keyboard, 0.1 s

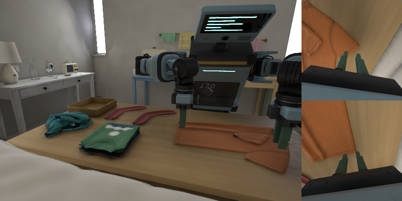R 123 261 612, 0 100 1, -25 1 -97, 26. L 392 263 467, 0 100 2, -24 2 -97, 25. Base. Camera 354, 0 27 96, 100 0 0

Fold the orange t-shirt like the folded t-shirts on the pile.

B -2 0 0.0
